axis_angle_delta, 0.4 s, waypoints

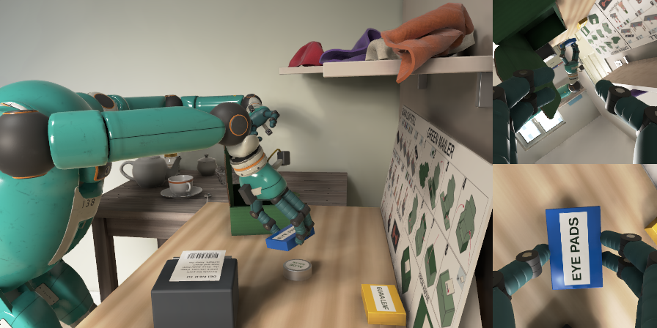R 628 -311 901, 40 22 -89, 71 -69 15, 47, tips 0 -32 145, 12 32 147, -12 32 146. L 588 252 1015, 18 -95 -27, 81 -1 58, 40, tips 0 29 145, 12 -28 147, -12 -27 147. Base. Camera 595 -1070 1192, -5 98 -21, 100 4 -4

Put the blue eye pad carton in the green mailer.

right position: -2.6 14.6 2.0; rotation: -0.08 -0.10 0.99 20.9; gripper: 3.2; thumb: 0.0 1.0 -0.2; index: 0.0 -0.8 -0.1; middle: 0.0 -0.7 -0.1
left position: 0.0 0.0 0.0; gripper: 4.0; thumb: 0.0 0.0 0.0; index: 0.0 0.0 0.0; middle: 0.0 0.0 0.0
base: 0.0 0.0 0.0
